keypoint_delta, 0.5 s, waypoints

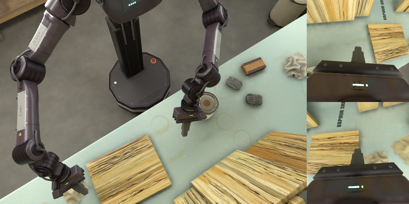R -272 954 -71, 44 77 -47, -83 15 -53, 0. L 130 938 158, -8 75 -66, -95 -25 -17, 0. Camera 1067, 0 95 30, 100 0 0

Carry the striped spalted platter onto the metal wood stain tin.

R491550468504510525505512524 L481561460505509507513511513
